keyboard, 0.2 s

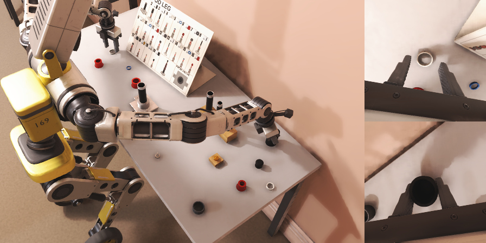R 348 1144 831, 40 91 8, 21 0 -98, 39. L -334 1152 1358, -1 100 0, 84 1 -54, 52. Base. Camera 1186, 0 78 62, 100 0 0

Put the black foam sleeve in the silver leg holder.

R> a3 r24 w3 x1
